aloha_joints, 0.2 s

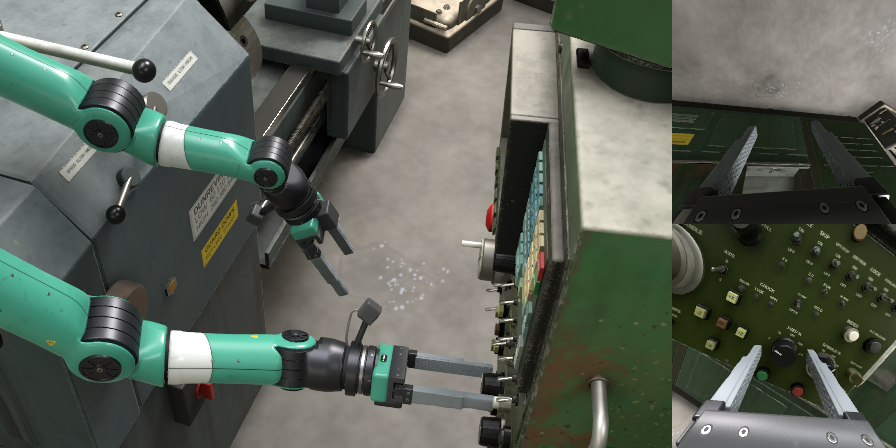R joints 11 34 48 -120 -16 -83, 639 -385 1090, 91 -42 0, -38 -83 40, 66. L joints -22 54 28 0 -55 0, 561 -27 954, 43 -17 -89, 37 93 0, 80. Torso joints 391. Base. Camera 294 -929 1988, 19 68 -70, 96 -27 0
[-0.385, 0.943, 0.486, -0.005, -0.954, 0.007, 1.00, 0.196, 0.600, 0.831, -2.092, -0.274, -1.450, 0.82, 0.391, 0.000, 0.000, 0.000]

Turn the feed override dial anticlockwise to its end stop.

[-0.385, 0.941, 0.492, -0.005, -0.957, 0.007, 1.00, 0.174, 0.430, 1.132, -1.600, -0.258, -1.956, 0.82, 0.391, 0.000, 0.000, 0.000]
